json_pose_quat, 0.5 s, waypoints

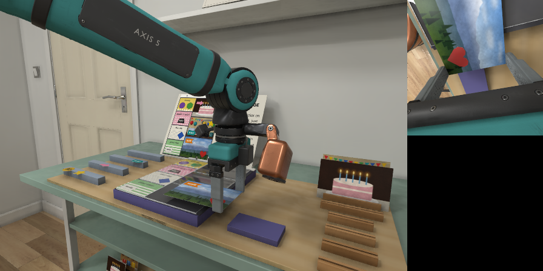R 480 -391 62, 0 -1 -100, 96 -28 0, 101. Camera -8 -464 288, 95 26 -19, 26 -97 0
{"arm": {"position": [0.480, -0.391, 0.062], "rotation": [0.003, 0.799, 0.601, -0.002], "gripper": 0.101}}

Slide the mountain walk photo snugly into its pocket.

{"arm": {"position": [0.441, -0.487, 0.057], "rotation": [0.014, 0.799, 0.601, -0.016], "gripper": 0.098}}
